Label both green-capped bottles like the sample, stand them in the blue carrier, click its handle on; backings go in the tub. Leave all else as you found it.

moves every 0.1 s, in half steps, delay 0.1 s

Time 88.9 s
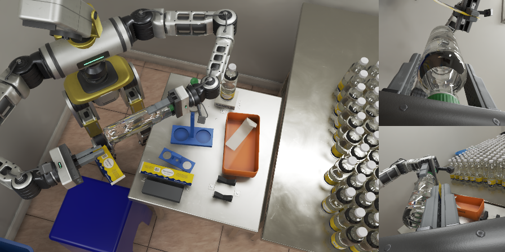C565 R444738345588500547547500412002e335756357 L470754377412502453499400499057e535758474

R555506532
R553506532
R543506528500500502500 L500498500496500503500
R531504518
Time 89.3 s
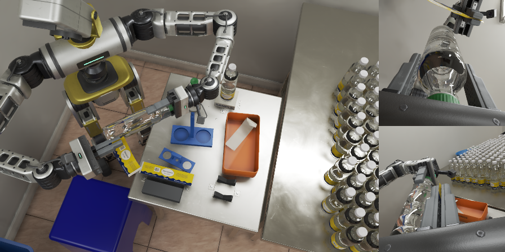C565 R455740352588500547547500412002e341756354 L470753377412501453499400499057e535759473

R516502510 L500498500499500504500
hold
hold
hold
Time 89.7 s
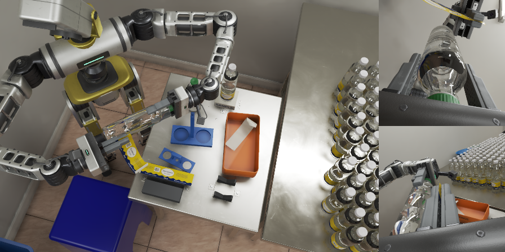C565 R458740354588501547547500412002e344756354 L470754377412500453500400500057e535759473

hold
hold
L498496502
hold
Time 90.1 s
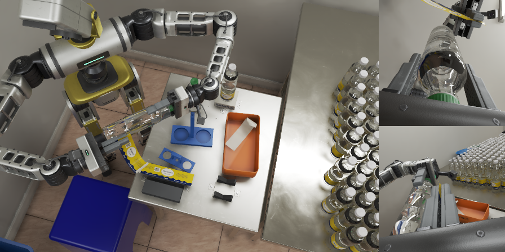C565 R458740354588501547547500412002e344756354 L470754377412500453500400500057e535759473

hold
hold
R495500507
R492500513
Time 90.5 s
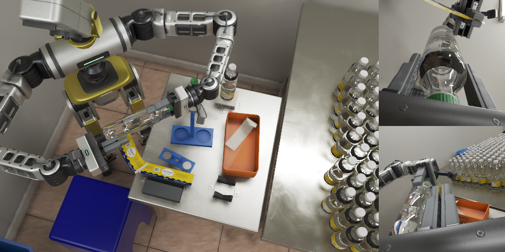C565 R458741355588501547547500412002e343756354 L470754378412500453500400500057e535759473

R487500520
R486500524
R487500522500500498500
R491500518498500498500
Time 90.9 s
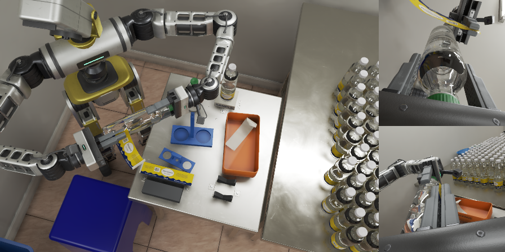C565 R455741359588500547547500412002e340756355 L470753378412500453500400500057e535759473

R492500513491500495500
R492500513482500491500
R492502513474500486500
R492504513469500484500e488506504
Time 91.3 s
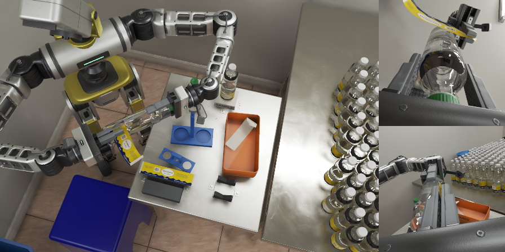C565 R454741362588500547547486413002e337758355 L470754378412500453500400500057e535759473

R494504511469502482500e490504503
R494504511467500483500
R494504511467500483500
R496504511469500482500
